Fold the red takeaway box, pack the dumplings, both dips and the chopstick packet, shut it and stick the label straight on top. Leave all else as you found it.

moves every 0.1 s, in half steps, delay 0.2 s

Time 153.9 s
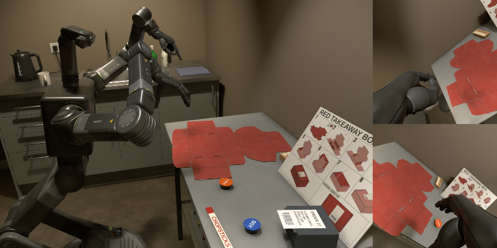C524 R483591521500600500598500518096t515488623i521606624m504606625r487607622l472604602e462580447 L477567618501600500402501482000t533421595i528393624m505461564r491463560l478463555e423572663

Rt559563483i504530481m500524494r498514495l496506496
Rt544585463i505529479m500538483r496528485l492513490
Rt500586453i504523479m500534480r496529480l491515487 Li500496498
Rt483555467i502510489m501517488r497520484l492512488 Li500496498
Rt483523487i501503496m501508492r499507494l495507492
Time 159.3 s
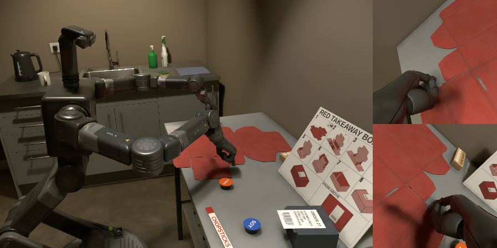C524 R531656515480598496596520519000t532578594i528607624m505540564r490538559l478537554e466607451 L527656630479598496404479481000t533422594i528394624m505460564r491463559l478462554e438606654

R497502500
R497502500 L497500500
R497502500 L497502500
R497502500
R497502500 L497502500
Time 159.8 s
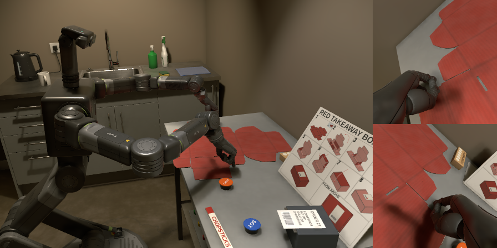C524 R531657515480598496596520519000t532578594i528607624m505540564r490538559l478537554e466608451 L527657630480598496404479481000t533422594i528394624m505460564r491463559l478462554e438606653

R497502500
L497500500
hold
R500498500
hold
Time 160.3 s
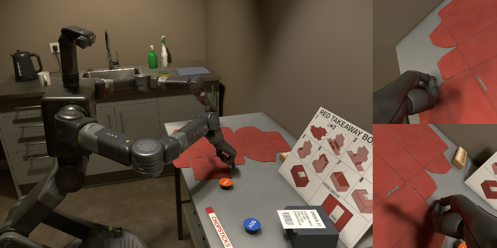C524 R531658515480598496596520519000t532578594i528607624m505540564r490538559l478537554e466608451 L527658630480598496404479481000t533422594i528394624m505460564r491463559l478462554e438607654

hold
R497498500
R497500500 L497500500
R497502500 L497502500
R497502500 L499504499
R497502500 L499502499i501497498
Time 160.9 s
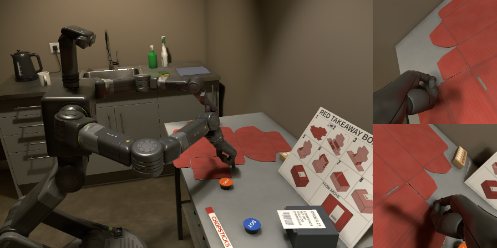C524 R531658515480598496596520519000t532578594i528607624m505540564r490538559l478537554e466608451 L527658630480598496404479481000t533422594i528394624m505460564r491463559l478462554e438607654

R497502500i501503498 L497502500i501496498
R497504500i501504497 L497504500i501496497
R497502500499500501500i501504497 Li501495497
Ri501504496 Li501495496
Ri501504496 Li501495495
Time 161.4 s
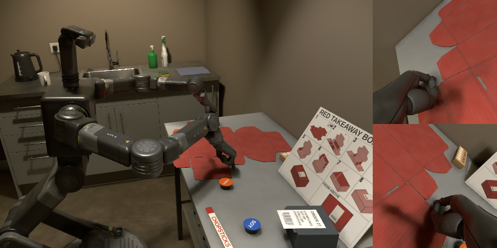C524 R531659515480598496596520519000t532578594i528607624m505540564r490538559l478537554e466609451 L527658630480598496404480481000t533422594i528393624m505460564r491463559l478462554e438607654

Ri501504496 Li501495495
Ri501503496 Li501495495
Ri500502497
R497502497501500496500 L496502502501500496500i500498499
R494510495505500480500 L493508505505500480500i500500501
